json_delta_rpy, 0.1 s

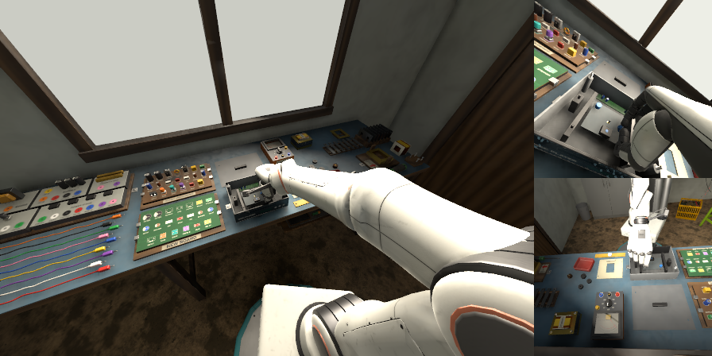R 498 211 23, 9 4 -100, 93 35 9, 0, tips 24 54 149, 26 80 156, 9 63 91, -14 60 81, -31 58 73. Base. Head 4 45. Camera 18 161 607, 70 5 -71, 8 -100 0

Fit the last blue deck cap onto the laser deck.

{"arm": {"thumb": {"thumb_x": -1.0, "thumb_y": -2.0, "thumb_z": 1.0}, "index": {"index_x": -1.0, "index_y": 3.1, "index_z": 1.1}, "middle": {"middle_x": 0.0, "middle_y": 0.1, "middle_z": 2.0}, "ring": {"ring_x": 0.1, "ring_y": -0.7, "ring_z": 0.9}, "little": {"little_x": 0.4, "little_y": -0.8, "little_z": 1.9}}}
